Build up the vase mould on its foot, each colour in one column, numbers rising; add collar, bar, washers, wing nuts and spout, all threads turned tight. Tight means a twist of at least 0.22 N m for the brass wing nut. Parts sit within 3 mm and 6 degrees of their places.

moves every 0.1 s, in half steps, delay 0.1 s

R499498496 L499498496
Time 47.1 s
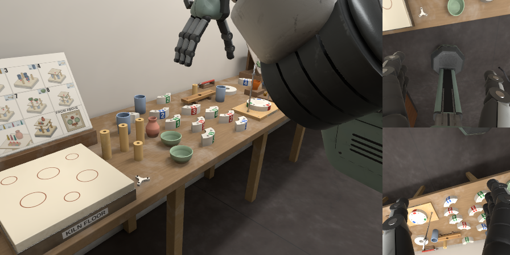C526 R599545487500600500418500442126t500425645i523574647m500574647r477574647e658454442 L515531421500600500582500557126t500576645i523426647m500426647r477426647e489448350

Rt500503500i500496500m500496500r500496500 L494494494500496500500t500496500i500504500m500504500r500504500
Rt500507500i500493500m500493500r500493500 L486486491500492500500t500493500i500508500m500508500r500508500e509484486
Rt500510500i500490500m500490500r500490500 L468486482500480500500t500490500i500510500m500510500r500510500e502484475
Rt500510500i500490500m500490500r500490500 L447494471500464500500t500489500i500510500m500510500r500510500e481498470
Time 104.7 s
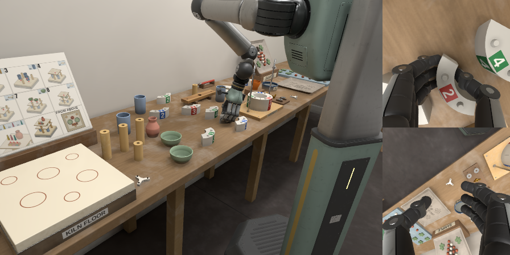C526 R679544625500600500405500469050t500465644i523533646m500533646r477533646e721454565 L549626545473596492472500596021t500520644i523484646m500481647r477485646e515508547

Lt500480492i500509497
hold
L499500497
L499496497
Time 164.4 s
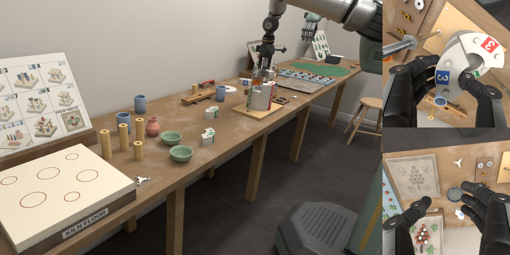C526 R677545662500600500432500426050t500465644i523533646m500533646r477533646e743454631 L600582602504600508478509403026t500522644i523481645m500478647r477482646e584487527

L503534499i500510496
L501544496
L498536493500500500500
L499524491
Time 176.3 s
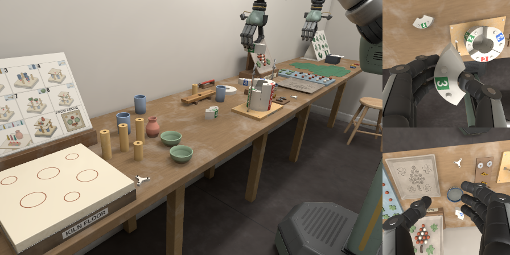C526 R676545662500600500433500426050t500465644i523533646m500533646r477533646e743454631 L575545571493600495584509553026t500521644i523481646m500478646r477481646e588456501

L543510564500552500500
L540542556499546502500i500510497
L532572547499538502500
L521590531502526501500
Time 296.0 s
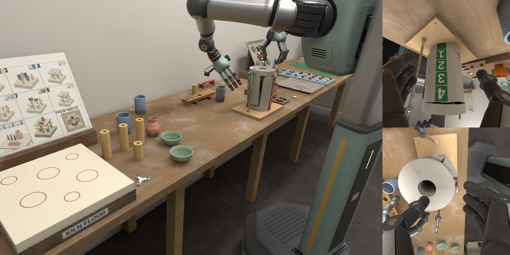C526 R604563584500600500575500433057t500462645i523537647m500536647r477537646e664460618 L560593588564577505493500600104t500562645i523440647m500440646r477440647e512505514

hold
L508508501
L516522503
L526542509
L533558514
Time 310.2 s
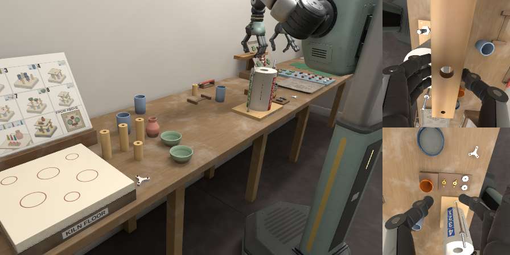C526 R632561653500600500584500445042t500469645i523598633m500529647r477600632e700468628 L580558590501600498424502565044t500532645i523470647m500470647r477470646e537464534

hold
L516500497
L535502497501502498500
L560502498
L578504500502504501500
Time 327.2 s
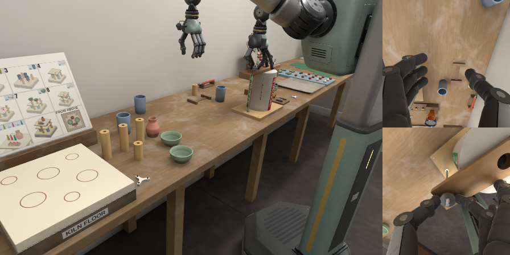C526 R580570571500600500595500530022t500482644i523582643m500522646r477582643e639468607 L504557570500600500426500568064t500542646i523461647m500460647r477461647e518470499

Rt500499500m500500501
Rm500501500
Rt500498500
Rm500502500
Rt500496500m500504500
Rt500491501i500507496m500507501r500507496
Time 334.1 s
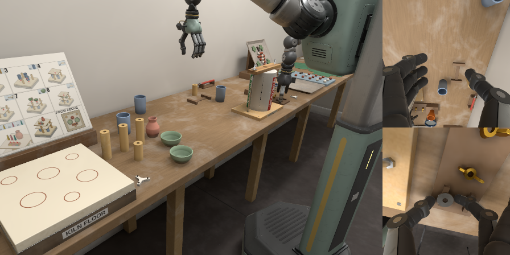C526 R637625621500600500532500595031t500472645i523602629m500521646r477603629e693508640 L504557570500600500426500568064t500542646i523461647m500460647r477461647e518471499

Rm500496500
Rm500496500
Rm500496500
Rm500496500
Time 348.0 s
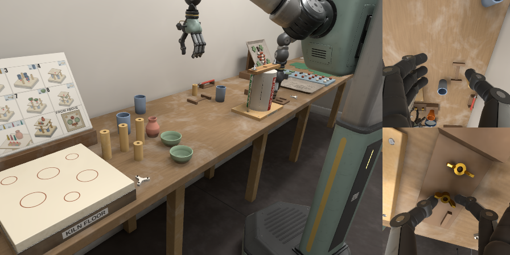C526 R630625634500600500523500597027t500477645i523603629m500521647r477603629e689506639 L504557570500600500426500568064t500542646i523461647m500460647r477461647e518471499

hold
R503502499
Rt500499500
hold
R501502498m500501501
R501500498t500501501m500499501
Rt500504500m500496500
Rm500495500
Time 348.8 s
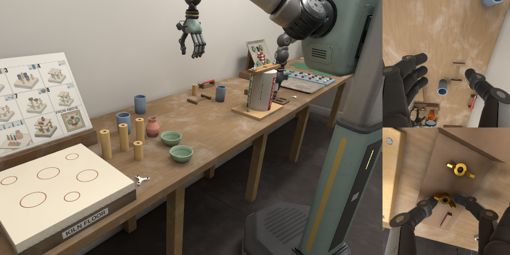C526 R630625634500600500523500597027t500477645i523603629m500521646r477603629e689507639 L504557570500600500426500568064t500542646i523461647m500460647r477461647e518471499

Rt500505500m500495500
Rt500505500m500495500
Rt500505500m500495500
Rt500505500m500495500
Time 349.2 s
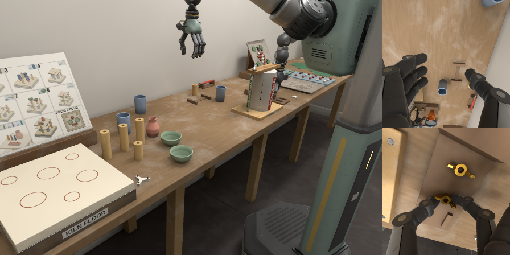C526 R630625634500600500523500597019t500480645i523603629m500517647r477603629e689507639 L504557570500600500426500568064t500542646i523461647m500460647r477461647e518471499

Rt500505500m500495500
Rt500503499i500499501m500496498r500499501
Rt500506497i500495504m500490495r500496504
Rt500510496i500494505m500484493r500494505
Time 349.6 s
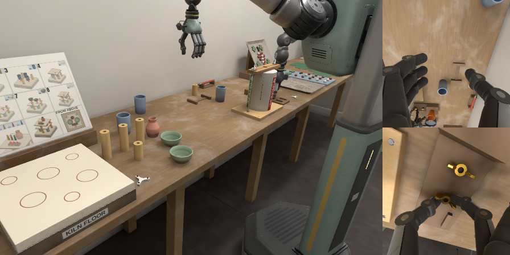C526 R630625634500600500523500597014t500483645i523602629m500514647r477602629e689507639 L504557570500600500426500568064t500542646i523461647m500460647r477461647e518471499

Rt500510496i500494505r500494505
Rt500510496i500494505r500494505
R502500501i500494505r500494505
Ri500493505r500493505
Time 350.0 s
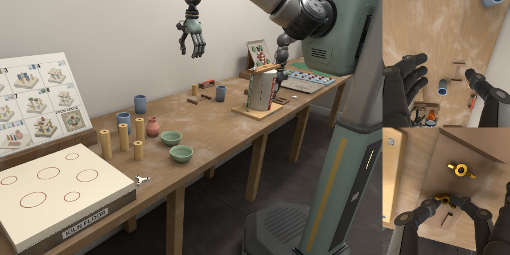C526 R630625634500600499523501597012t500483645i523595635m500513646r477596635e689507639 L504557570500600500426500568064t500542646i523461647m500460647r477461647e518471499

Ri500493504
Ri500494504
R503496499i500493504r500496503
R503482499i500493504r500495503
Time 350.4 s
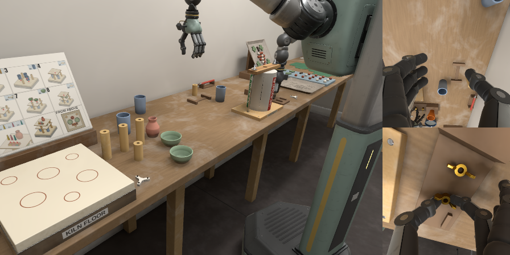C526 R630625634500600500523500597012t500483644i523587641m500513646r477589640e689507639 L504557570500600500426500568064t500542646i523461647m500460647r477461647e518471499

R503462499i500496502r500496502
R501430498i500497501r500499500
R501406498i500497501r500499501
R500390500i500497501r500497502
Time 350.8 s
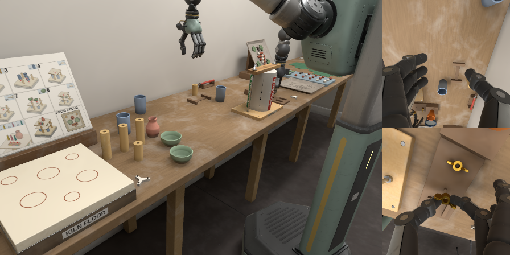C526 R630614634500600500523500597012t500483644i523581644m500513646r477585642e691502639 L504557570500600500426500568064t500542646i523461647m500460647r477461647e518471498

R501390498i500497501r500497501
R499388497r500502499
R499388497500502500500r500501499e514438484
R495390490500506500500r500499500e507438481
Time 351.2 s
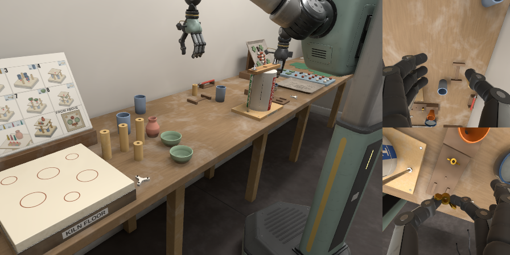C526 R630590634500600500523500597012t500483644i523578645m500513646r477585642e697489637 L504557570500600500426500568064t500542646i523461647m500460647r477461647e518471499

R486394478498508499500r500500499
R475402464498514499500r500498501e481438476
R464408451500522500500r500496502e464432470
R454424437501528498500e452444473
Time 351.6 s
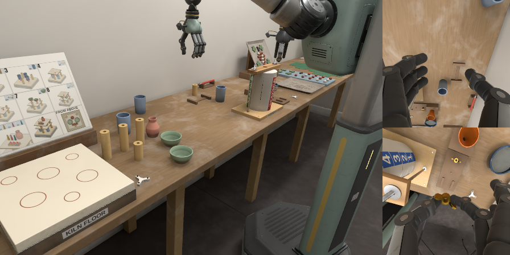C526 R627570629499600500530500595012t500483644i523578645m500513646r477584642e698475632 L504556570500600500426500568064t500542646i523461647m500460647r477461647e518471499

R447438428498532499500e442450471
R440452422498536499500e435452469
R441468420498536499500e429468473
R441480416500538500500
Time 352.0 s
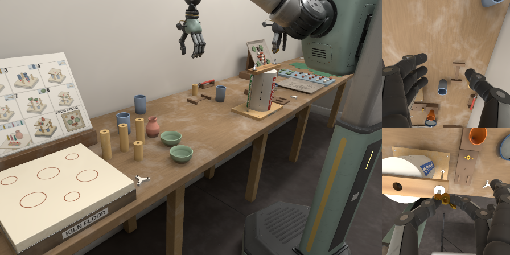C526 R614555612500600500555500584012t500483644i523578645m500513646r477579645e687463625 L504557570500600500426500568064t500542646i523461647m500460647r477461647e518471499

R440486417499538502500
R440488417497538501500
R442490418498538499500
R442494418500538500500
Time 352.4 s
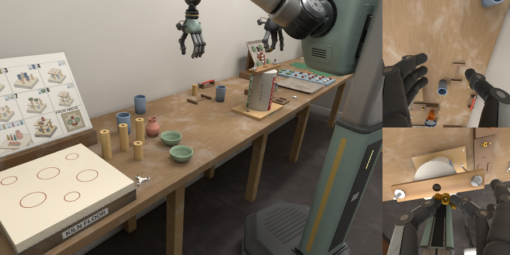C526 R600552594500600500576500565012t500483644i523578645m500513646r477579645e670461620 L504557570500600500426500568064t500542646i523461647m500460647r477461647e518471499

R440498417499538502500
R443502421499536502500e425506459
R448508425499534502500
R462516444499526502500
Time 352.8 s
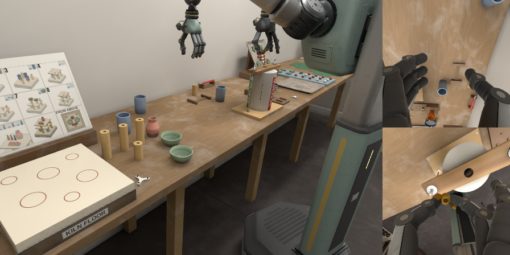C526 R587553577500600500591500541012t500483644i523578645m500513646r477579645e652461612 L504557570500600500426500568064t500542646i523461647m500460647r477461647e518471499

R480520467500516500500
R493512489
R501504498499502502500
hold
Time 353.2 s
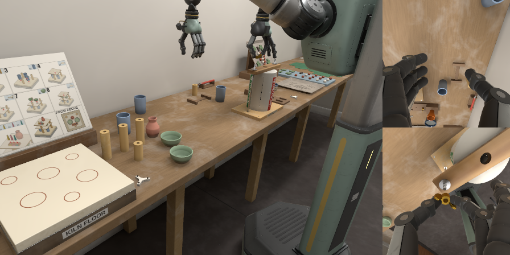C526 R582556571500600501595499532012t500483644i523578645m500513646r477579645e644464607 L504557570500600500426500568064t500542646i523461647m500460647r477461647e518471499

hold
R501510498499500496500e486498486
R498522499501500490500e475496474
R497526503503500491500e476498472
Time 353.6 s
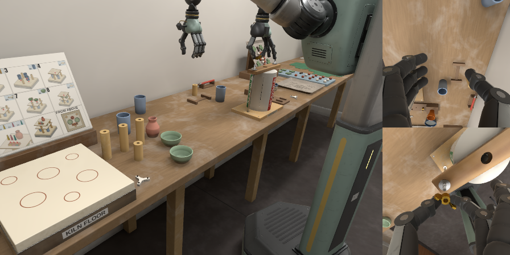C526 R582558570503600500595497531012t500483644i523578645m500513646r477579645e643464607 L504556570500600500426500568064t500542646i523461647m500460647r477461647e518470499

R499526502502498494500e481504483
R504520499
R508514496500500500500
R506510496
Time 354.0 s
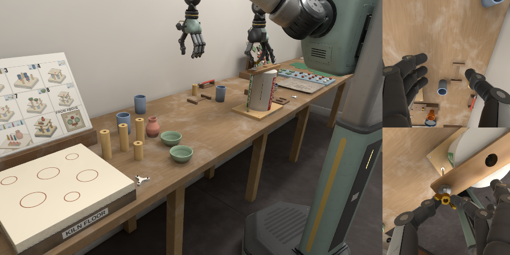C526 R581563571507600502595493532012t500483644i523578645m500513646r477579645e639464603 L504557570500600500426500568064t500542646i523461647m500460647r477461647e518470499

R503508497
hold
hold
hold
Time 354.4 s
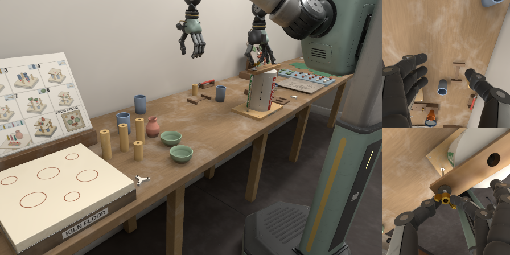C526 R581565570507600502595493532012t500483644i523578645m500513646r477579645e638465603 L504557570500600500426500568064t500542646i523461647m500460647r477461647e518471499

R504508499
R504516499
R505518498
R505516498500504500500
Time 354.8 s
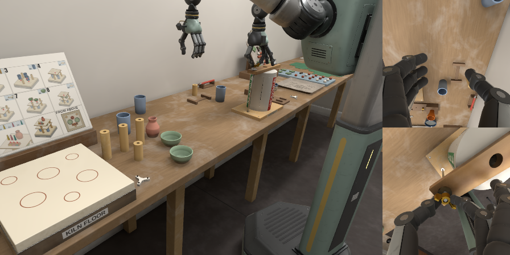C526 R581567571506600502595493532012t500483644i523578645m500513646r477579645e638466603 L504557570500600500426500568064t500542646i523461647m500460647r477461647e518470499

R505508498500522500500
R505502498500544500500
R503504497500564500500
R503504497498580499500
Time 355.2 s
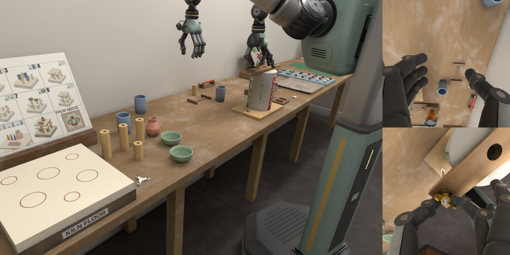C526 R581568571506600500599494509012t500484644i523578645m500513646r477579645e637469605 L504557570500600500426500568064t500542646i523461647m500460647r477461647e518470499

R505502498498586499500e502526520
R505502498500590500500e505508510
R503504497500588500500e506506508
R505502498498586499500
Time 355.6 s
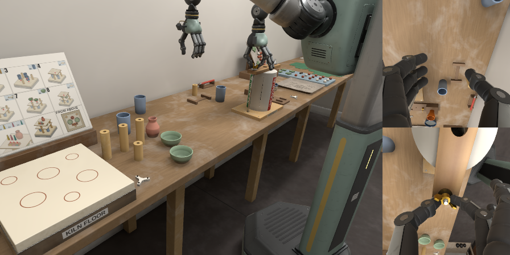C526 R581568571505600497585494448012t500484644i523578645m500513646r477579645e639472609 L504557570500600500426500568064t500542646i523461647m500460647r477461647e518471499

R504502499498588499500
R504504499498588499500e507508511
R504502499498588499500
R504502499501586498500e504514512
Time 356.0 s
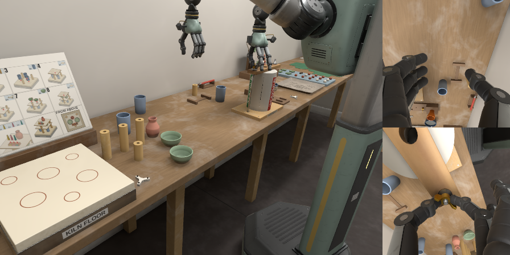C526 R581568571502600494544493410011t500483644i523578645m500512646r477579645e641475612 L504557570500600500426500568064t500542646i523461647m500460647r477461647e518471499

R504502499499580497500
R504502499498570499500t500507498m500489496r500499500e504508508
R504504499500544500500t500503499m500496499
Rt500499500m500501500r500501500
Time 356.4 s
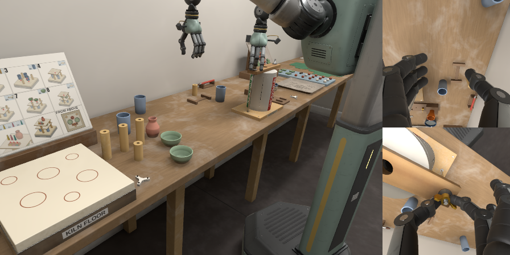C526 R581568571498600493483493402012t500483644i523578645m500513646r477578645e642477615 L504557570500600500426500568064t500542646i523461647m500460647r477461647e518471499

R505502498r500501500
Rt500499500
Rt500499500m500501500
Rt500497500m500503500
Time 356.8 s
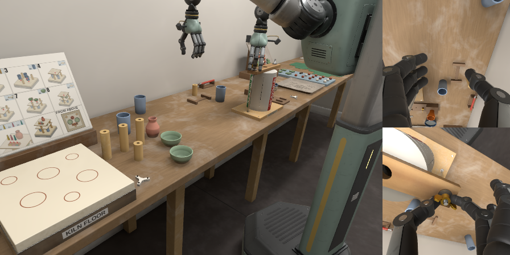C526 R581569571498600494480494402015t500482644i523578645m500514646r477580645e642477615 L504557570500600500426500568064t500542646i523461647m500460647r477461647e518471499

R504500499t500492500i500508496m500509500r500507496
Rt500487500i500514493m500512500r500513492
Rt500485500i500514492m500512500r500517489
Rt500492500i500513491r500513491
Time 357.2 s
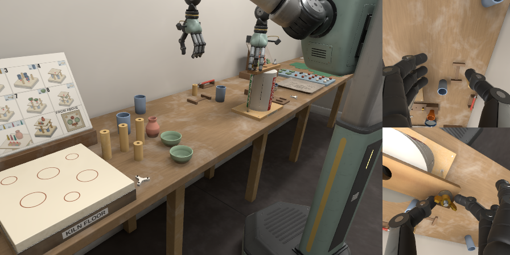C526 R581569571498600494480494402028t500475644i523584642m500521646r477585642e642477615 L504557570500600500426500568064t500542646i523461647m500460647r477461647e518470499

Rt500498500i500512491r500511492
Rr500507494
R503494499507500498500i500506496e490482481
R503490497514500496500i500503498r500502498e483466464
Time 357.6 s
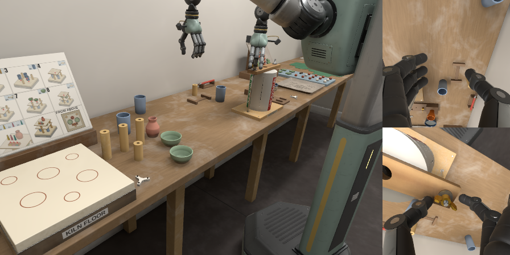C526 R581569571498600494480494402043t500468644i523600631m500529646r477601631e642477615 L504557570500600500426500568064t500542646i523461647m500460647r477461647e518470499

R503486497e489468471
R503486497e500476483
R504492501
hold
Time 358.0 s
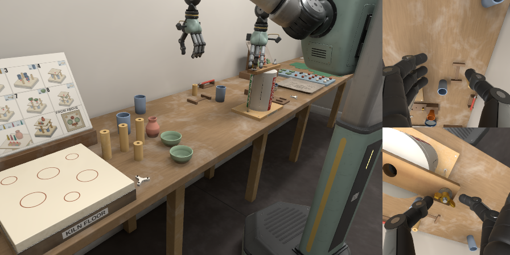C526 R581566570500600500480500402043t500469644i523602630m500529646r477602629e640470609 L504557569500600500426500568064t500542646i523461647m500460647r477461647e518470499

Ri500501499
hold
R504498495500498500500
R509496486500490500500
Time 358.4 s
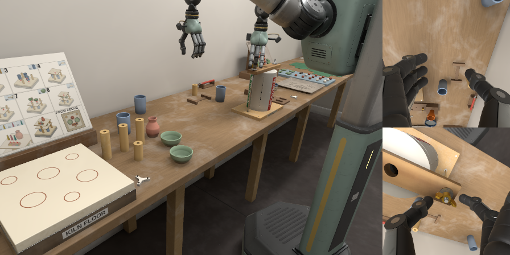C526 R581566571500600500480500402043t500469644i523602630m500529646r477602629e641470609 L504557570500600500426500568064t500542646i523461647m500460647r477461647e518471499

R516496478502480501500
R524498473502476501500
R528498468500476500500
R520498460498476499500t500502500
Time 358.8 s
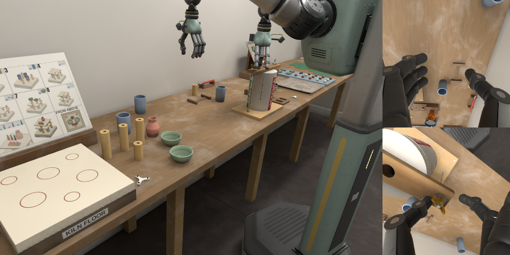C526 R584566566500600501494501400044t500468645i523601630m500529646r477602629e641469608 L504557570500600500426500568064t500542646i523461647m500460647r477461647e518471499

R504498453500476500500
R484498462500476500500t500504500
R466498477500476500500
R461500503499476502500t500505500
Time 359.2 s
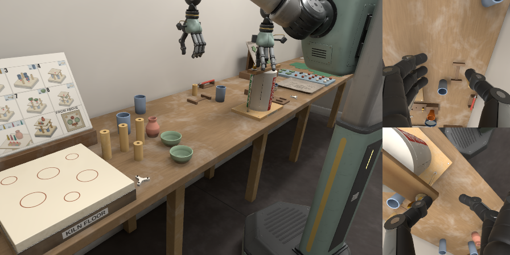C526 R583566558500600500513500401044t500468645i523601630m500529646r477602629e637468604 L504556570500600500426500568064t500542646i523461647m500460647r477461647e518471499

R467500527499476502500
R489500545500476500500
R509500552500476500500t500499500
R532500543499476502500t500497500e534486525
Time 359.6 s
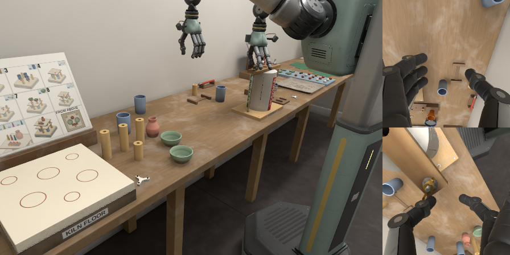C526 R578566564501600500531500405038t500474645i523601630m500529646r477602629e636467602 L504557570500600500426500568064t500542646i523461647m500460647r477461647e518471499

R550500528499476502500t500496501e538484526
R557498505502476501500t500495501e531490521
R555498483500478500500e520492509
R536498464500478500500t500498500e502494494
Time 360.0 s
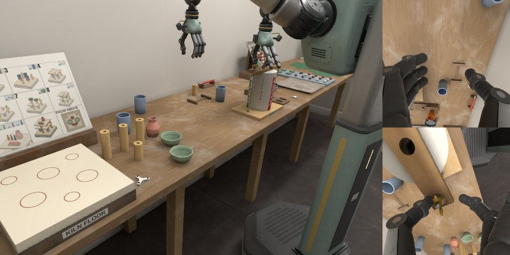C526 R586566569500600500546500411042t500470645i523601630m500529646r477602629e644464608 L504557570500600500426500568064t500542646i523461647m500460647r477461647e518470499

R516498455500476500500
R491500459500476500500t500502499
R471500469500476500500t500503499
R460498492500476500500t500504499
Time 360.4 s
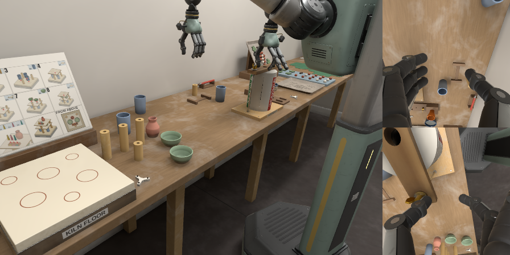C526 R589566561500600500563500422045t500467645i523601630m500529646r477602629e642463605 L504556570500600500426500568064t500542646i523461647m500460647r477461647e518471499

R460498518500474500500
R475500540500474500500
R494500553499476502500
R520500552499478502500t500498501
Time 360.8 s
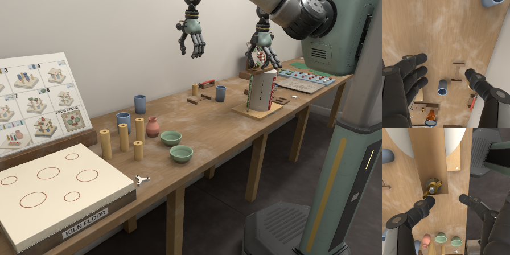C526 R581566565500600500577500436040t500472644i523601630m500529646r477602629e639463602 L504557569500600500426500568064t500542646i523461647m500460647r477461647e518471499

R541500540500478500500t500497501
R551498518500476500500e535484516
R554498498500476500500
R543500475502476501500
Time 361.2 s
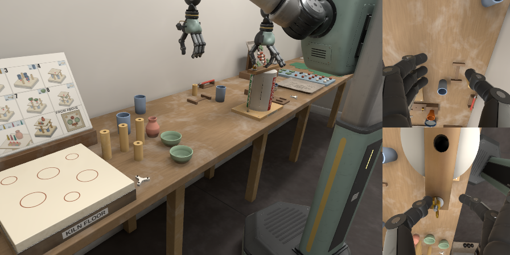C526 R588567572500600500586500449043t500468645i523601630m500529646r477602629e647461607 L504557570500600500426500568064t500542646i523461647m500460647r477461647e518471499

R525500460500476500500
R498498457500476500500
R477498464500476500500t500503499
R462498482500476500500t500503499
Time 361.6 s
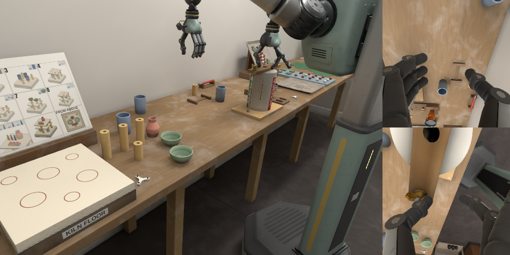C526 R593567566500600500594500465044t500468645i523601630m500529646r477602629e647459605 L504556570500600500426500568064t500542646i523461647m500460647r477461647e518471499

R456500506500476500500t500501500
R463500532500476500500
R480500550499476502500t500497501
R504500554499476502500
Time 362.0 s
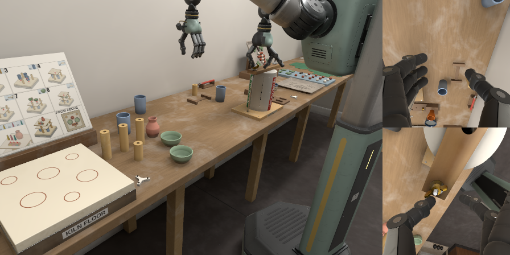C526 R584567568501600500599500485039t500473644i523601630m500529646r477602629e642459601 L504557569500600500426500568064t500542646i523461647m500460647r477461647e518471499

R527500550500476500500t500496501
R544498530500476500500
R551498512502476501500t500499500e532484511
R545498486502476501500t500501500e519484500
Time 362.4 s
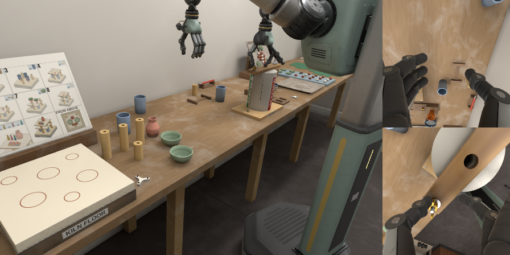C526 R589567577500600500600500504045t500467646i523601630m500529646r477602629e648458606 L504557570500600500426500568064t500542646i523461647m500460647r477461647e518471499

R531500466500476500500e505490493
R506500458500476500500t500503499e486496485
R484498461500476500500t500504499e472500477
R464498475500476500500e467502474
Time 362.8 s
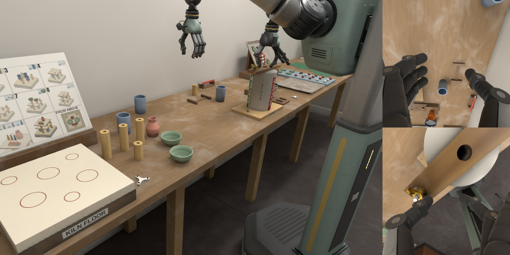C526 R593567571500600501598500522042t500469645i523601630m500529646r477602629e650455604 L504556570500600500426500568064t500542646i523461647m500460647r477461647e518471499

R452500492500476500500
R457500513500476500500
R470500525499476502500t500497501
R486500521499486502500t500496501
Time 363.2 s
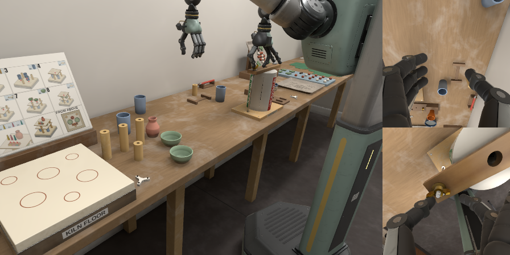C526 R584567570500600500592499539039t500473644i523601630m500529646r477602629e644456599 L504557569500600500426500568064t500542646i523461647m500460647r477461647e518471499

Rt500496501
R504498501t500497501
hold
R503500499500498500500t500499500m500499500
